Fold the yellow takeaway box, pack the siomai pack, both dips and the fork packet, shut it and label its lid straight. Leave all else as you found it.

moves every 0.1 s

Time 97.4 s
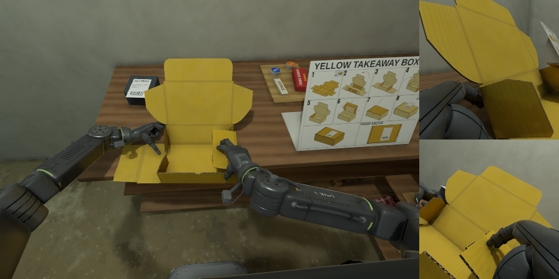C554 R512629327468588536483457589081t513489603i519580606m506589605r492534556l482533550e604601272 L461644357575565487457533416080t521510603i520411604m505410606r492467556l483468551e407596278 E495553

L506497488528513496500t490499500e512517493
L507497487529516495500t488501499e517517497
L507499488526514495500t486502499e517515499
Lt483503498i501500500e513511500
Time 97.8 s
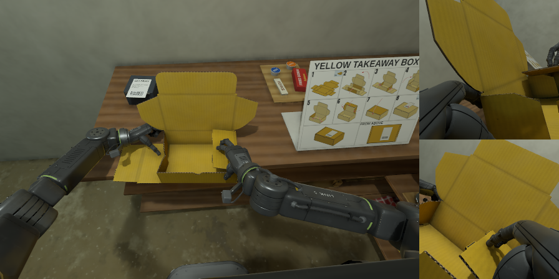C553 R512629328468588536483457589081t513489603i519580606m506589605r492534556l482533550e604601273 L462640355576565494446557438080t523507604i519411604m505410606r492467556l483468551e410600277 E495553

Ri500497500 L505505495509504498500t481504497
Ri501498500 L505507497504501499500t480505496i501500500
Lt478506496
Lt476506495
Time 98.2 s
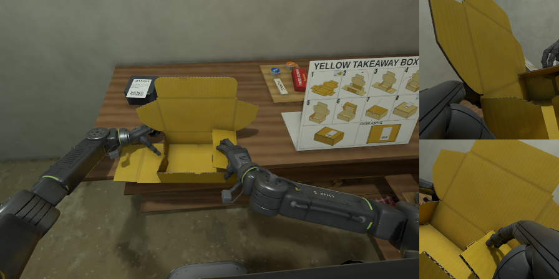C553 R512629328468588536483457589081t513489603i520580606m506589605r492534556l482533550e604601273 L462640354576565494445559440080t521507604i520411604m505410606r492467556l483468551e411601277 E495553

Lt475506495
Lt476507494
Lt477508494
Lt477508494
Ri500498501 Lt478509494
hold
Lt478510494
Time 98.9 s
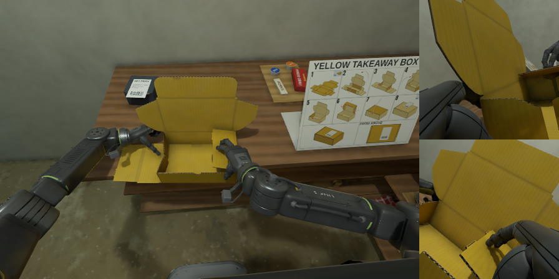C553 R512629328468588536483457589081t513489603i520580607m506589605r492534556l482533550e604601273 L462640354576565494446559440080t521509604i520411604m505410606r492467556l483468551e410601277 E495553

Ri499498500 Lt480511494
Ri499499500 Lt478511493
Ri499500500 Lt479511493
Lt478511493
